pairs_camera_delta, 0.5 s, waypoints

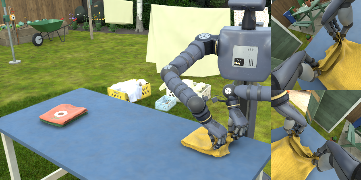R 363 242 1352, 2 85 52, 91 20 -37, 0, tips 15 37 123, 22 51 126, 3 47 125, -12 47 122, -28 49 109. L 469 227 1448, -9 91 41, -38 -41 83, 3, tips 16 -32 124, 21 -51 126, 4 -50 126, -13 -47 122, -28 -49 109. Base. Camera 785, -4 -93 -35

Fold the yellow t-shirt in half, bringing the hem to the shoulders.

R: position x=-1 y=+5 z=+2 rotation rx=+0.6 ry=-0.2 rz=+0.5 thumb thumb_x=+7 thumb_y=+41 thumb_z=-25 index index_x=-4 index_y=-28 index_z=-15 middle middle_x=+3 middle_y=-12 middle_z=-7 ring ring_x=+0 ring_y=+0 ring_z=+0 little little_x=+0 little_y=+1 little_z=+0 | L: position x=+4 y=+18 z=+3 rotation rx=+0.2 ry=-0.2 rz=+0.5 grip=-3 thumb thumb_x=+6 thumb_y=-46 thumb_z=-27 index index_x=-4 index_y=+28 index_z=-16 middle middle_x=+1 middle_y=+15 middle_z=-9 ring ring_x=+0 ring_y=+0 ring_z=+0 little little_x=+0 little_y=+0 little_z=+0 | base forward=+0 left=+0 turn_left=+0.0
